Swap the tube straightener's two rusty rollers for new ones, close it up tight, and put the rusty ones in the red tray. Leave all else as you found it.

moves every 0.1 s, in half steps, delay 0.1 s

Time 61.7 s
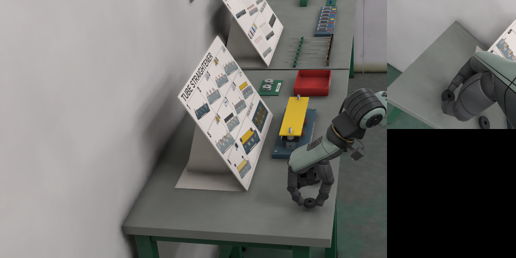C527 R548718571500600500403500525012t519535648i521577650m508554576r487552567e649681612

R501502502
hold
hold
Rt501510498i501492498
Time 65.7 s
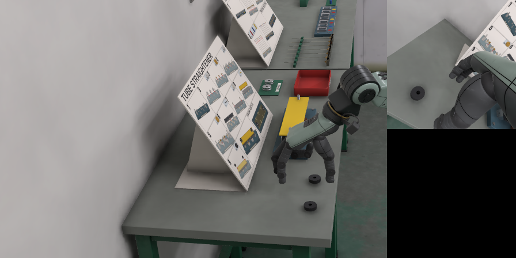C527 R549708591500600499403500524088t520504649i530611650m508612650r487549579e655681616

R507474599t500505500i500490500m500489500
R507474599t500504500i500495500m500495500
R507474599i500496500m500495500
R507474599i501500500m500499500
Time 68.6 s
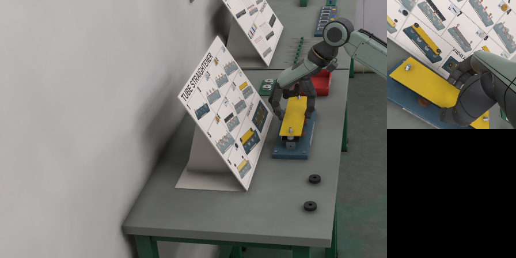C527 R552705664500600500403500525053t519520649i531591650m508592649r487549572e650681619

R500470500
R500470500r500501497
R500482500
hold
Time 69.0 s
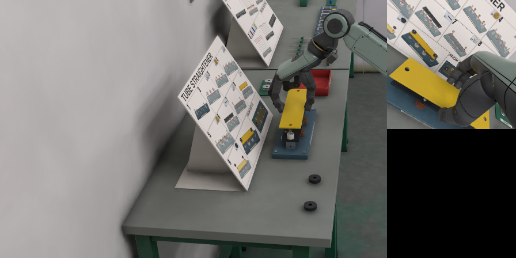C527 R552700664500600500403500525053t519520649i531591650m508592649r487550569e648681620

Rt502520497r500502499
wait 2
R500498478
R499496453
R497496430
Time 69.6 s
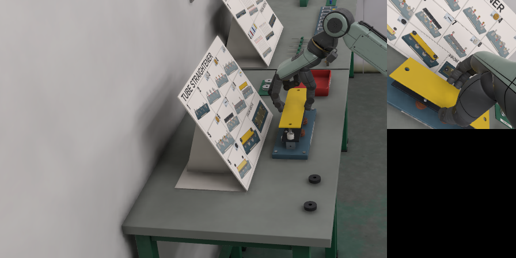C527 R552700662500600500403500525053t519520649i531591650m508592649r487552568e648681620

R498496414
R498494405
R497494403498502501500
R497498408
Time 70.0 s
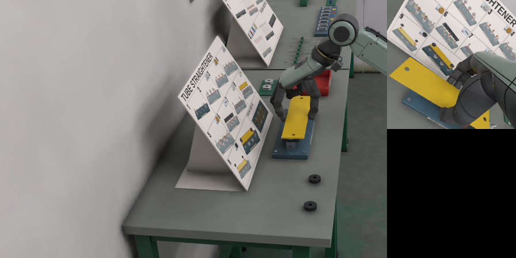C527 R552698641500600500403500525053t519520649i531591650m508592649r487552568e656681616

R497502412
R498510414
R498520414
R497528412
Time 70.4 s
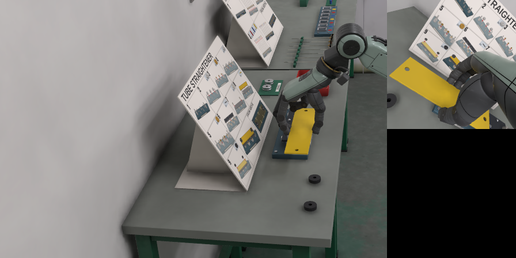C527 R552699624500600500403500526053t519520649i531591650m508592649r487552568e659681616

R497530408496500502500
R496532406
R498530410
R498526419
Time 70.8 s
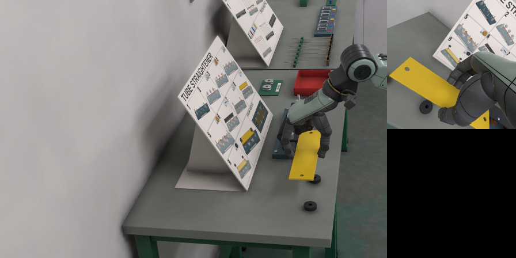C527 R552707601499600500403499526053t520520649i531591650m508592649r487552568e660681618

R497524430
R498526447
R499532462
R499534480
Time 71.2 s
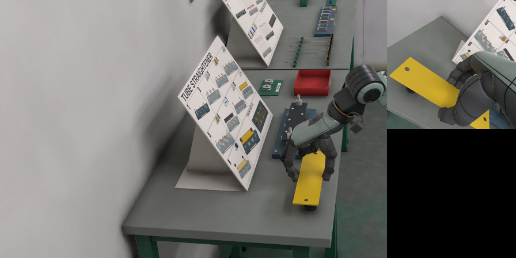C527 R551713587499600499403499526053t520520649i531591650m508592649r487552568e657681617

R499532494
R501520502
hold
R500498500498500501500
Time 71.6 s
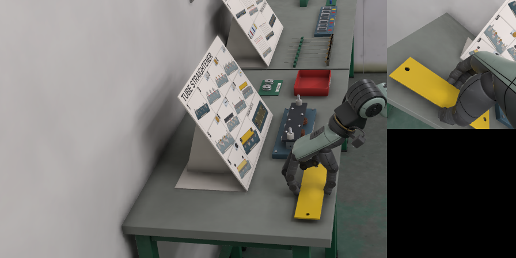C527 R551718585499600499403500526053t520520649i531591650m508592649r487552568e658681618

R500498500
hold
R500500500
Rt501515498i500492499m500493499
Rt500505500i500497500m500498500
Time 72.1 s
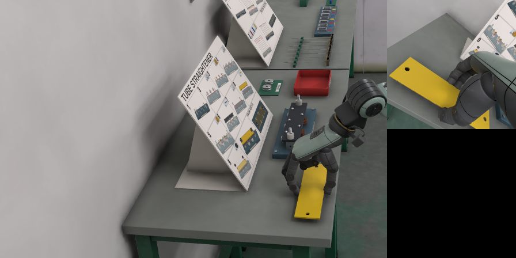C527 R551718585499600498403499526053t520520649i531591650m508592649r487552568e658681618

Rt500499500i500501500m500501500
hold
Ri500501500m500501500
Rt500499500i500501500m500501500
Rt500498500i500503500m500503500
Rt500494500i500507500m500507500r500499503
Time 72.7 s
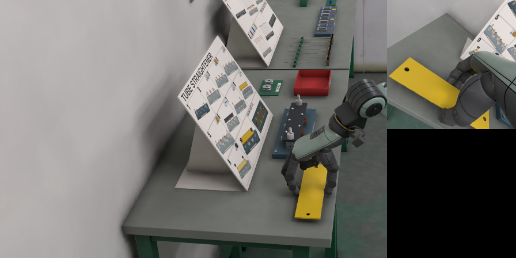C527 R551718585499600498403499526057t519517649i531593650m508594650r487552568e658681618

Rr500499506
Rr500499506
Rt500499500r500499506
Rr500498505
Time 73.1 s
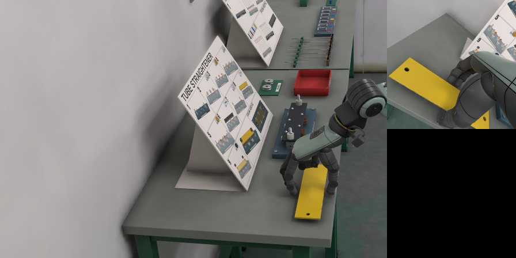C527 R551718585499600498403499526069t519512649i531600650m508600650r487551574e658681618

R500496500r500498505
R500480500
R501462502t500502500i500499500m500498500
R502458513t500505500i500495500m500495500
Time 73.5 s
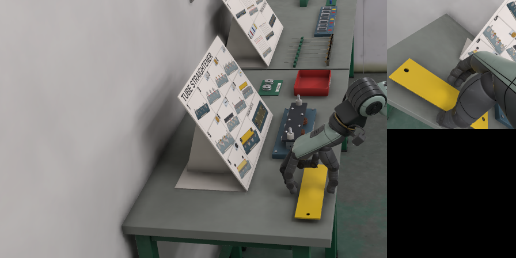C527 R551715585499600498403499526069t519512649i531600650m508600650r487548579e658681618

R503462528t500508500i500492500m500492500
R504470545t500511500i500490500m500490500
R506478562t500511500i500489500m500489500
R508478579t500510500i500489500m500489500
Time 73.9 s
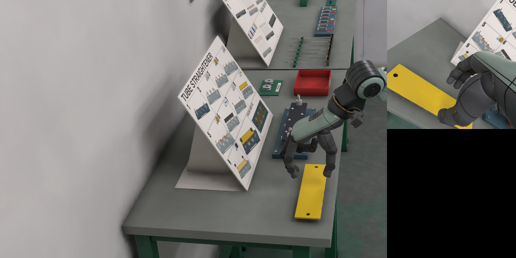C527 R552707593499600498403499526050t519521649i531591650m508591650r487548579e659681618

R510474591502500499500t500509500i500494500m500495500
R510474598t500503500i500495500m500495500
R510476600502500499500t500504500
R510476602t500502499i500496499
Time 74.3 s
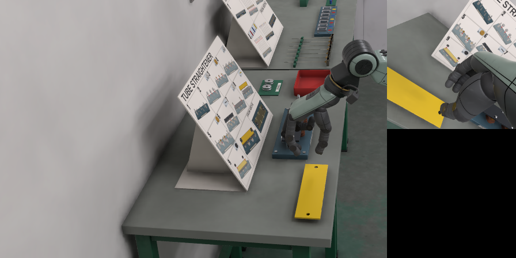C527 R554702614499600498403500525033t519530649i531582650m508582650r487548579e662681616

R510476600t500501500i500499500
R510482600t500501500
R509490598i500501500
R510494600504500498500
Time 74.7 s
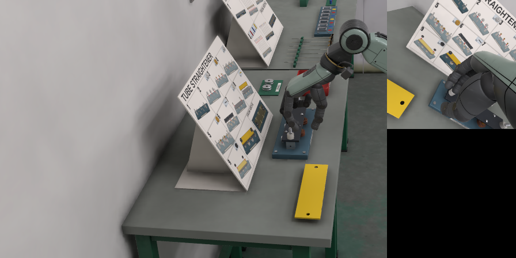C527 R555697636499600498403500525029t519532649i531580650m508580650r487548579e659681615

R510494602
R510494602
R509494603
R510494605
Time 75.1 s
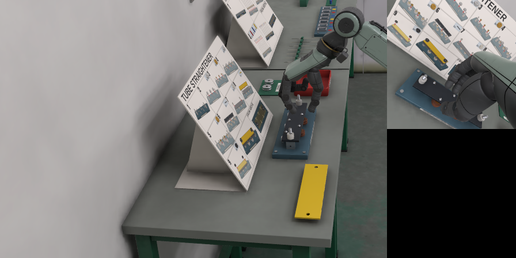C527 R557696656500600499403500525029t520532649i531580650m508580650r487548579e653681617

R511494604
R510494591
R507496577
R505506560
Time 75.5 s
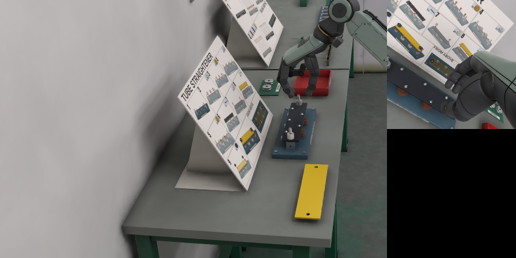C527 R559695680500600499403500525029t520532649i531580650m508580650r487548579e643680628

R504516545
R504530525
R502544508
R499546498
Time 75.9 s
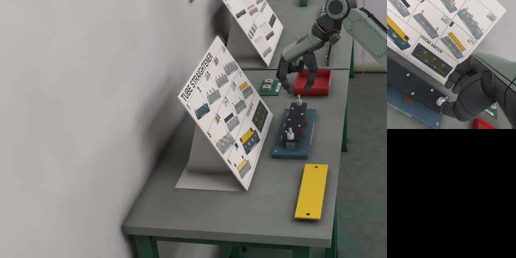C527 R559700689500600499403500525029t519532649i531580650m508580650r487548579e643680629

R499538498503500501500t500502500i500499500m500499500
R500524500t500505500i500495500m500495500
R502512499t500508500i500492500m500492500
Rt500510500i500490500m500489500
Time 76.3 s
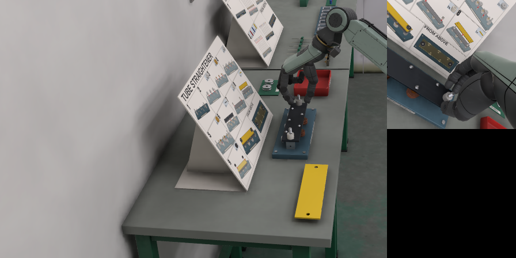C527 R559707689500600500403500525023t520535649i531578650m508578650r487548579e644680627

Rt500505500i500495500m500495500
Rt500500499i500497500
Rt500502499m500499499
Rt500507498i499498499m499497498r500500497
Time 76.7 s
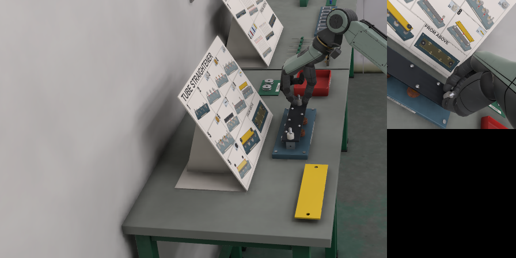C527 R559707689500600500403500525012t520540649i531571650m508571650r487548579e645680627

Rr500500496
Rt500504499m500499499
Rm500499499r500500497
R498498501t500504498i500498499m500498499r500500497
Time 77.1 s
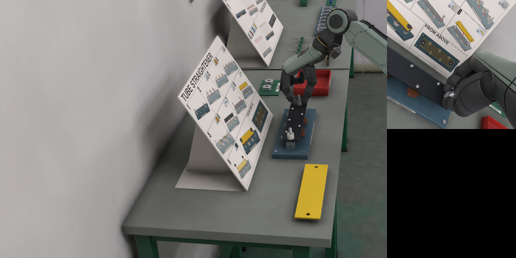C527 R559707689500600500403500525009t520543648i530571650m508571649r487548576e645680627

R498482501t500505498i500497499m500497499r500500497
R500462500r500500497
R500452500t500507498r500501497
R499452498t500508498i499497499m500497499r500501497
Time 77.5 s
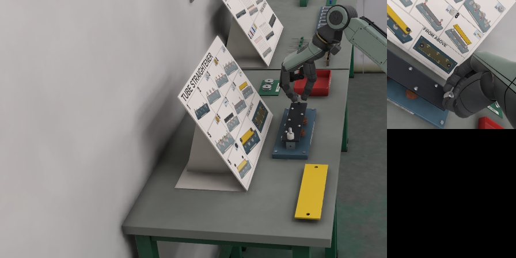C527 R559702689500600500403500525009t520542648i531570649m508570649r487549572e643680629

R496460487i499496499m500496499r500501497
R490472471r500501498
R485486456t499506499i499497499m500497499
R480498441m500497499r499502499
